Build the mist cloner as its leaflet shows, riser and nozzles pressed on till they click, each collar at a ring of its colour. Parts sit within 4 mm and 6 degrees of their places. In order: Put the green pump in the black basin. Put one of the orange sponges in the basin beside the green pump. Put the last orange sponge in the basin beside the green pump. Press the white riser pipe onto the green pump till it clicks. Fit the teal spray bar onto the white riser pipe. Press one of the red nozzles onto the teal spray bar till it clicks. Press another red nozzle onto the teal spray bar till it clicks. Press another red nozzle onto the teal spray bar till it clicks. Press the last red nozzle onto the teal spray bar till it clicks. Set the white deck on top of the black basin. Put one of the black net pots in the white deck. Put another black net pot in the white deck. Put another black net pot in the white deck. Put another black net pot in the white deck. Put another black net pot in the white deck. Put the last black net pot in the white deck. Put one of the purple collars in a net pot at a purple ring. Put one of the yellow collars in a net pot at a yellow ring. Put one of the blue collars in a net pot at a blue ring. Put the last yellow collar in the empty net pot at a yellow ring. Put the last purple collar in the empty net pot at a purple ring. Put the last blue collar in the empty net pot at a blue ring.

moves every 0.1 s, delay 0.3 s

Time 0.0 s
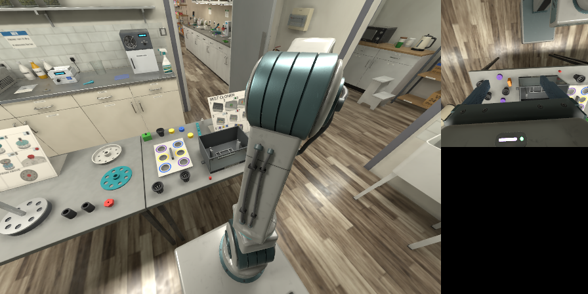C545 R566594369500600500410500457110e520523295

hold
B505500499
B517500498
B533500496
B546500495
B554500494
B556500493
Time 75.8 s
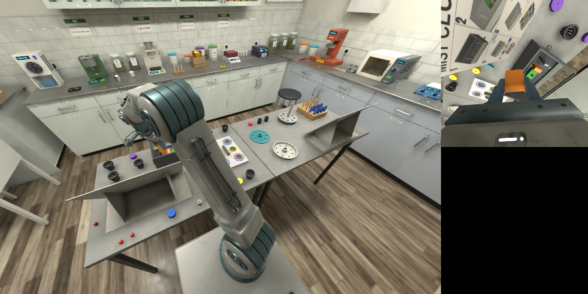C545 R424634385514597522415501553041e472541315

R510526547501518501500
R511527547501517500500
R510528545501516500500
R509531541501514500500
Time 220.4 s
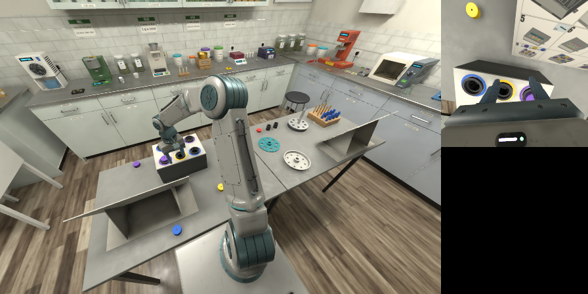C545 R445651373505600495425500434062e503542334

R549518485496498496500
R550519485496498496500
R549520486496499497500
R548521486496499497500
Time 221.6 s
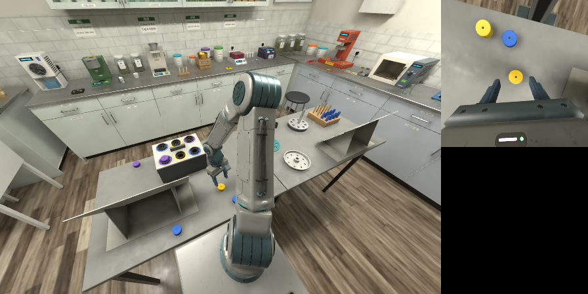C545 R499677358517597482429500430062e519543337

hold
hold
R500500500
R499502500
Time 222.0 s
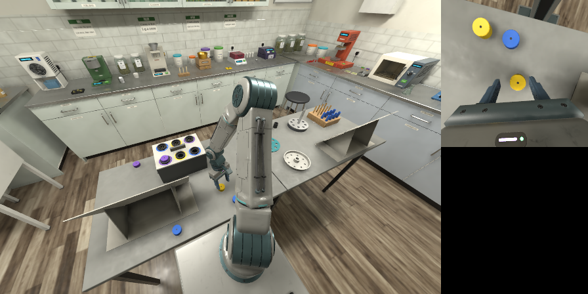C545 R501682357518596481429500430062e519547341

R496506499
R494511499
R495515499
R498515500
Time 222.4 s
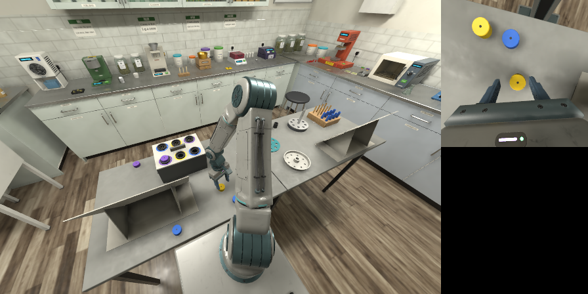C545 R500683357518597481429500430062e518548342

R500512500
R500508500
hold
hold
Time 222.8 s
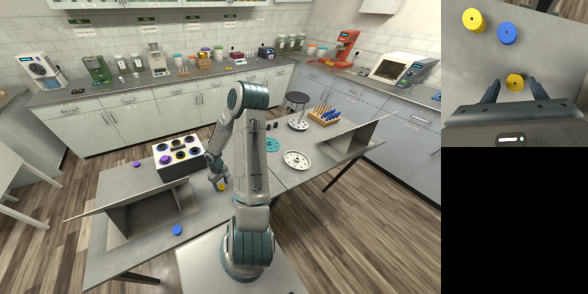C545 R499689357518596481429500430062e516551346

R500500500500500500472
hold
hold
hold
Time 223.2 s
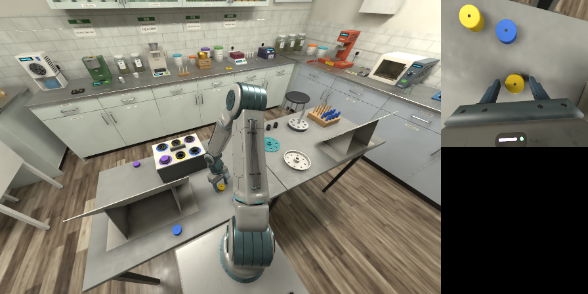C545 R499690357518596481429500430060e515553347

hold
R500500500500500500493
R500500500500500500504
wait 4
R500492500
R500483500
R501472500
R500464500
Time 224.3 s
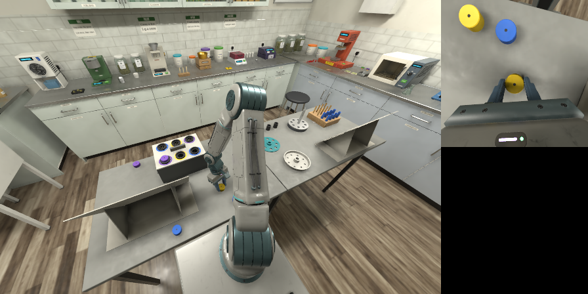C545 R499690357519596481429500430040e515553347

R497457501
R491454504
R480459511500501500500
R469466517
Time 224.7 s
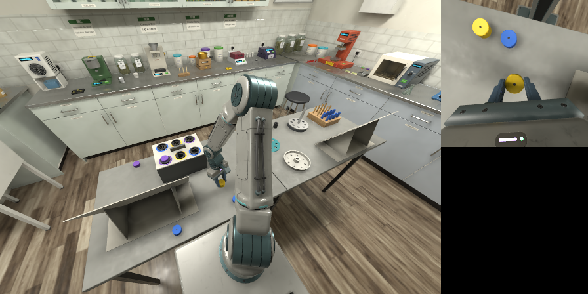C545 R498675357518597482429500430040e519542336

R461474522499502500500e491502504
R459479523e489507511
R458483523500502500500e486510514
R457485523
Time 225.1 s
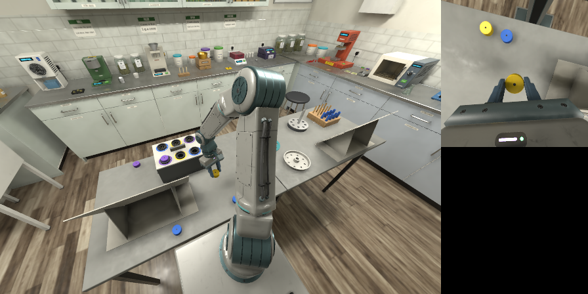C545 R489661362518597482428500431040e518538330

R456486524500502500500
R456486524500502501500
R457486524500502501500
R458487523501502500500
